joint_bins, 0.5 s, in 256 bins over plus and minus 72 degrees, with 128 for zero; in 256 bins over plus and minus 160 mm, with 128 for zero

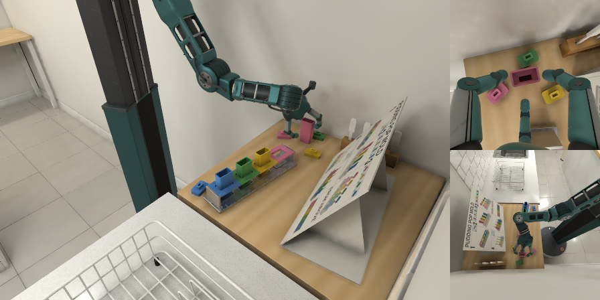R joints 16 26 68 61 -108 54, 549 36 987, 31 42 -85, 43 -86 -27, 69, tips 0 -43 153, 37 22 152, -37 21 152. Torso joints 838. Base. Camera 599 -906 1549, -28 76 -59, 95 32 -5

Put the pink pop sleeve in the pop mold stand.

128 128 126 128 129 127 92 128 135 128 122 125 128 133 125 128 128 128 128 128
